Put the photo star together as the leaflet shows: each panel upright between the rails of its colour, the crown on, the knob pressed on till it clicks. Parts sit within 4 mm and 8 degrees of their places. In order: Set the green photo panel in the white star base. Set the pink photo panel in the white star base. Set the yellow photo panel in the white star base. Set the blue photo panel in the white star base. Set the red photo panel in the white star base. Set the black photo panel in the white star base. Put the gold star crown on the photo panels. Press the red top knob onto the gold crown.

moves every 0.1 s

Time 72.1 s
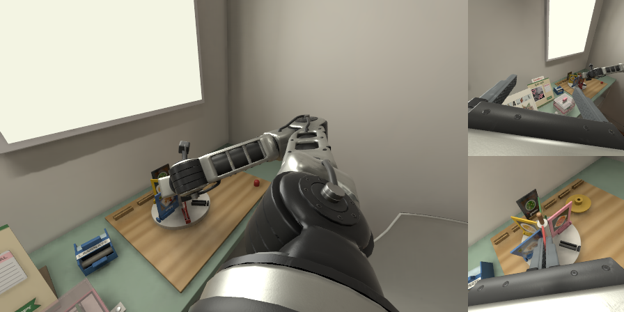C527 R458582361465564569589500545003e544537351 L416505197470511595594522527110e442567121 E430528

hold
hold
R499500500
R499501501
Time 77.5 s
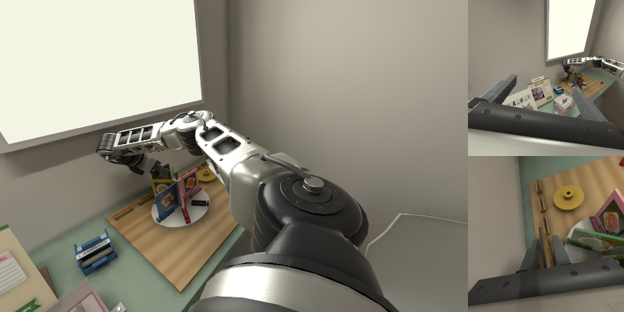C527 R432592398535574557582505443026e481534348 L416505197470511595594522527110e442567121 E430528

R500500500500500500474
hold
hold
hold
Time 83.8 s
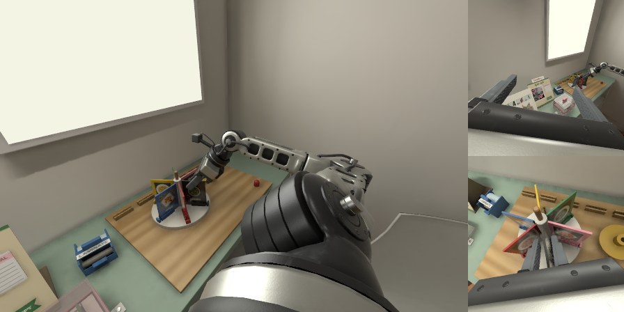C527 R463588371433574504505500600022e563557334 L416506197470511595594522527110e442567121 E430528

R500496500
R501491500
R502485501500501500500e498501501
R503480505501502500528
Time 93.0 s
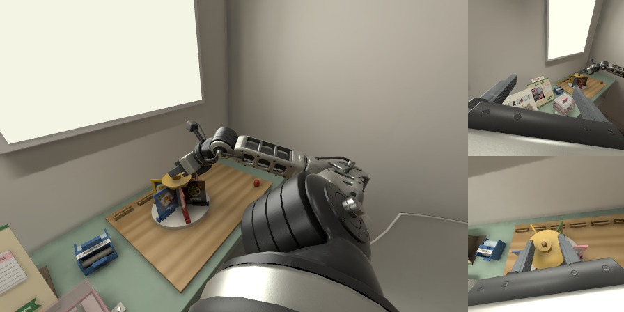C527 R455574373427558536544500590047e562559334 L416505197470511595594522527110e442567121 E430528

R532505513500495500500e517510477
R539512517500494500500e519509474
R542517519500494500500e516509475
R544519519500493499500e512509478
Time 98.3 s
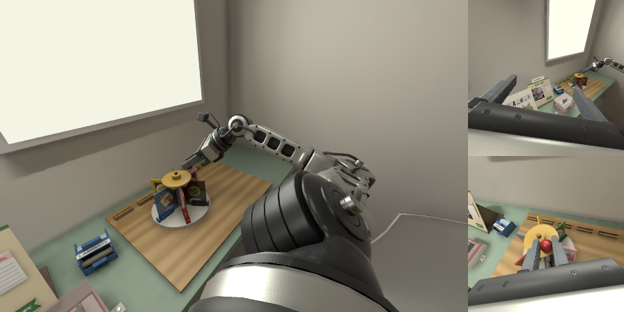C527 R459570374421560508510500600023e562556335 L416506197470511595594522527110e442567121 E430528

R476497491e490491512
R486503495
R493505498501500500500
hold
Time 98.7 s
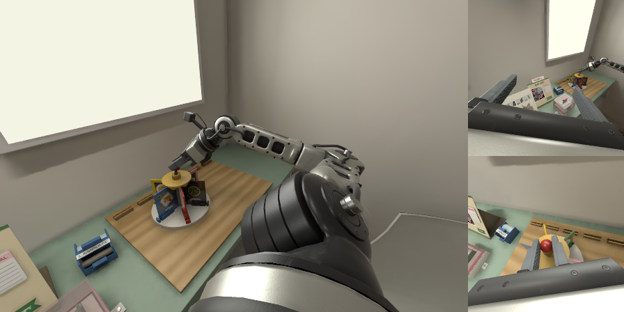C527 R451570371421560508510500600023e559553339 L416505197470511595594522527110e442567121 E430528

R500501500
hold
hold
R500501501
R499503500
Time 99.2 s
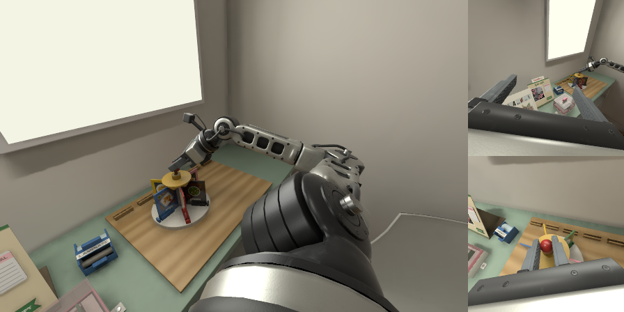C527 R451570372421560508510499600023e559553339 L416506197470511595594522527110e442567121 E430528

R499505500
R499506500
R500507500
R500507500
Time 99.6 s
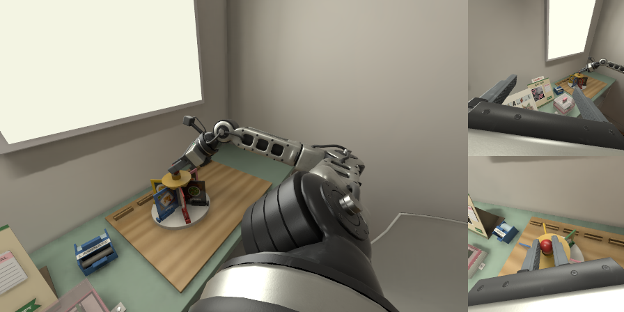C527 R451572372420560508510499600023e560553339 L416506197470511595594522527110e442567122 E430528

R501510500
R501514500
R500510500
R501512500
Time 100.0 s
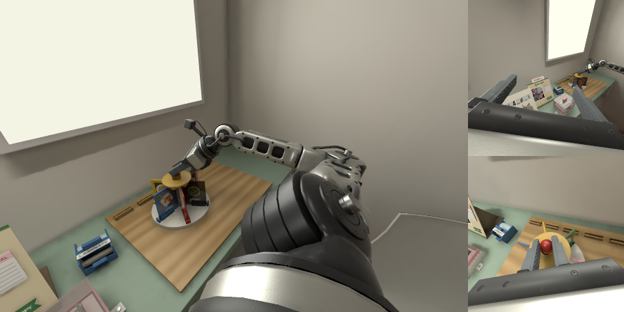C527 R451574372419559509510499600023e560554338 L416506197470511595594522527110e441567122 E430528

hold
hold
R501509500
R501507500
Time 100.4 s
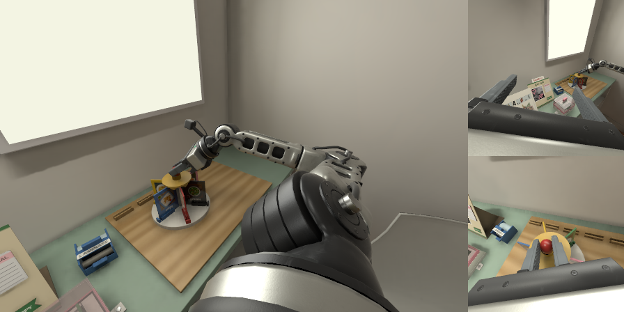C527 R451574372419558508510499600023e560554338 L416506197470511595594522527110e442567122 E430528

R500504500
R500502500499500498500
R500501500
hold
hold
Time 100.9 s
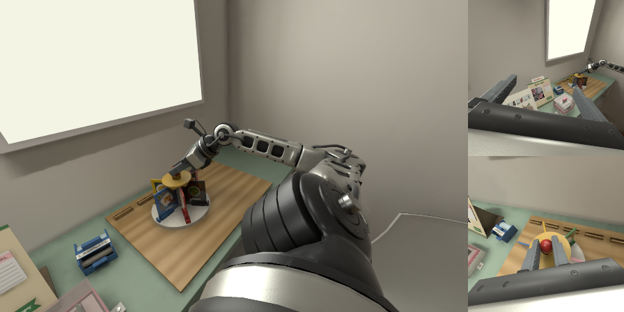C527 R451574371420560508510499600023e560553338 L416505197470511595594522527110e442567121 E430528

R500501500500500499517
Re499503500
hold
hold
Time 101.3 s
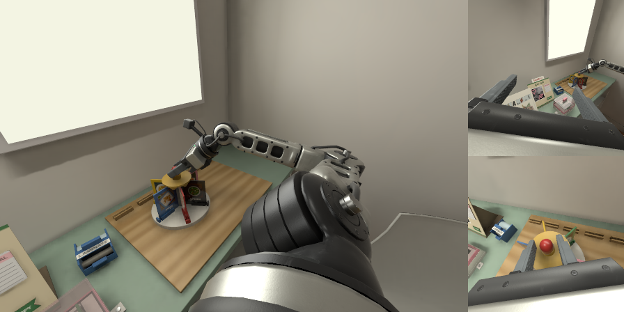C527 R451575371421561508510499600040e560554338 L416505197470511595594522527110e442567121 E430528

R500497500
R501493500
R504488499
R509481499
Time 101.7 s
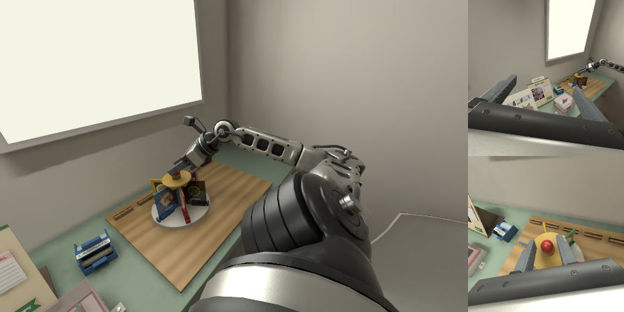C527 R452571371421561508510499600040e560553338 L416505197470511595594522527110e442567121 E430528

R518480499500500500510
R530483498e513513484
R538487496e516517478
R541491496e517516475
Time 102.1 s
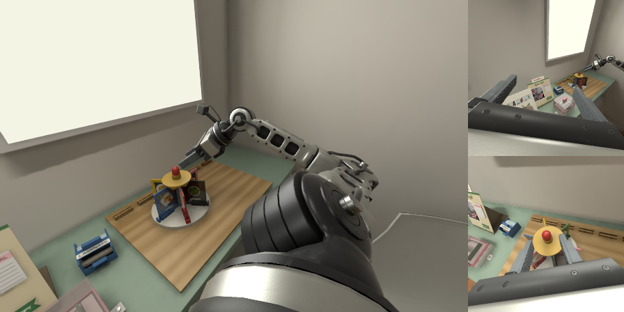C527 R464564370421560508510499600050e565558332 L416505197470511595594522527110e442567121 E430528

R535495497
R525497498
R514498498
hold
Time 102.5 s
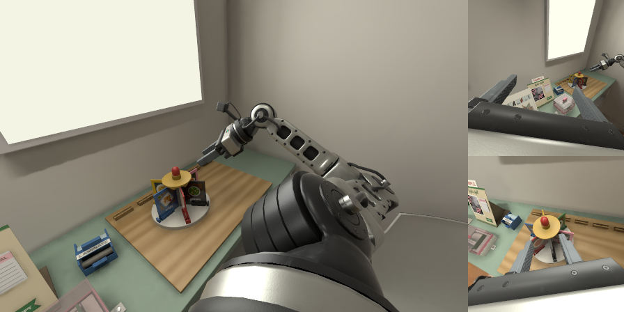C527 R476562369421560508510499600050e570561325 L416506197470511595594522527110e442567121 E430528

hold
hold
hold
hold
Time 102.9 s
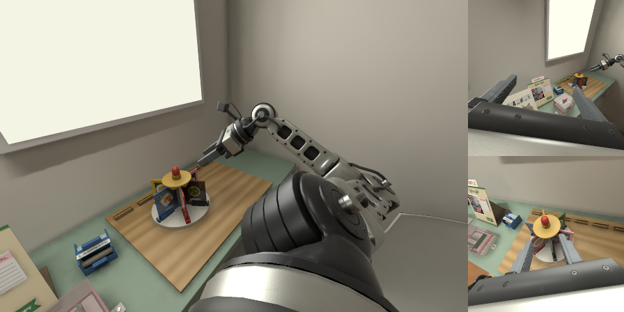C527 R476562369421561508510499600050e570561325 L416506197470511595594522527110e442567121 E430528

hold
hold
hold
hold
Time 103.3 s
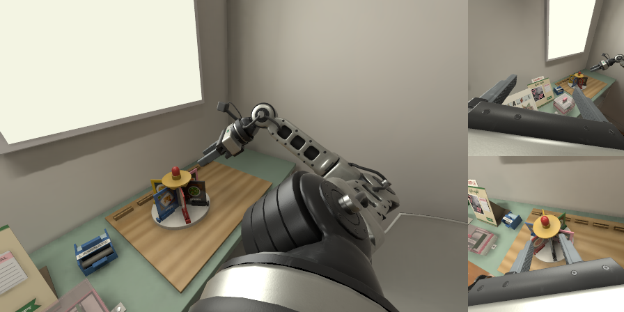C527 R476562369421561508510499600050e570561325 L416506197470511595594522527110e442567121 E430528

done
